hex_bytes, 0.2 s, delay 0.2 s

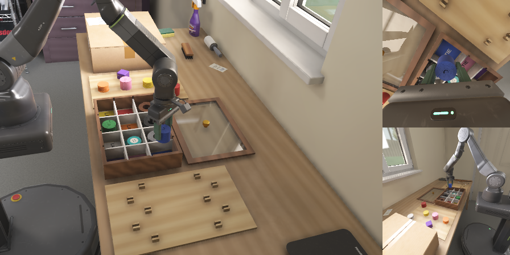R -39 729 891, 0 100 1, -55 0 -83, 47. Base. Camera 853, 5 62 78, 100 -8 0

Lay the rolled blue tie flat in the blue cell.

80180780A80080080098C800800800
